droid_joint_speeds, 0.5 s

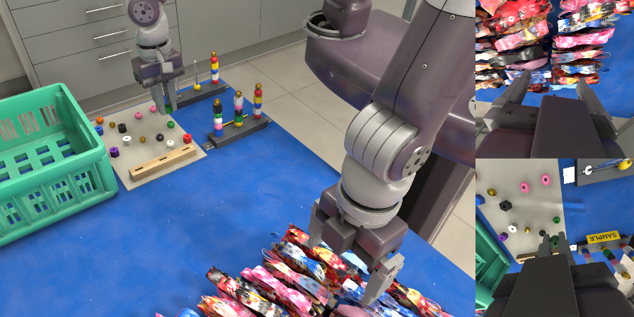R joints 25 27 33 94 3 28 61, 395 -340 79, -3 4 -100, -100 -3 3, 17. L joints -2 17 30 113 0 19 2, 373 179 107, 0 0 -100, 0 -100 0, 94. Torso joints 769. Base. Camera 650 329 566, -41 -61 -68, -83 56 0

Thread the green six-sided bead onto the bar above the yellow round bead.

[0.55, -0.29, -0.05, 0.22, -0.04, 0.22, -0.55, 1.00, 0.00, 0.00, 0.00, 0.00, 0.00, 0.00, 0.00, 0.00, 0.000, 0.000, 0.000, 0.000]
